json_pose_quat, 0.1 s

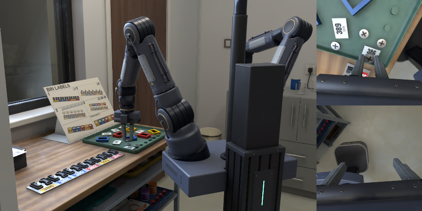R 337 -290 223, 0 0 -100, 0 -100 0, 110. L 321 323 62, 0 -1 -100, -58 -81 1, 23. Base. Camera -1039 677 523, 92 -34 -22, -34 -94 0
{"right": {"position": [0.337, -0.290, 0.223], "rotation": [0.001, -1.000, 0.000, 0.001], "gripper": 0.110}, "left": {"position": [0.321, 0.323, 0.062], "rotation": [0.004, 0.952, -0.306, 0.002], "gripper": 0.023}, "base": [0.000, 0.000, 0.000]}

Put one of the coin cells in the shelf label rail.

{"right": {"rotation": [0.000, -1.000, 0.000, 0.001]}, "left": {"position": [0.287, 0.375, 0.063], "rotation": [-0.001, 0.938, -0.345, 0.001], "gripper": 0.015}}
